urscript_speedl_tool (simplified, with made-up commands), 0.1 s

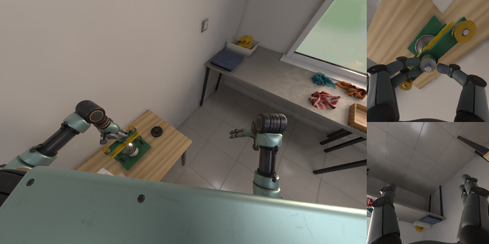R 329 579 277, 15 96 26, -98 12 13, 126, tips 0 -75 146, 12 74 147, -12 74 147. L -343 600 275, 0 100 0, -100 0 -2, 28, tips 0 25 130, 12 -22 131, -12 -19 131. Base. Camera 842, 0 85 53, 100 0 0

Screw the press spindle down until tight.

right: speedl(in_tool([0.000, 0.000, 0.000, 0.00, 0.00, 0.00]), a=5)
right: rq_move(0)
right: set_thumb([0.000, 0.000, 0.000])
right: set_index([0.000, 0.000, 0.000])
right: set_middle([0.000, 0.000, 0.000])
left: speedl(in_tool([-0.073, 0.013, -0.054, 0.00, 0.00, 0.00]), a=5)
left: rq_move(167)
left: set_thumb([0.000, 0.068, 0.009])
left: set_index([0.000, -0.060, -0.001])
left: set_middle([0.000, -0.088, 0.000])
set_base([0.000, 0.000, 0.00])
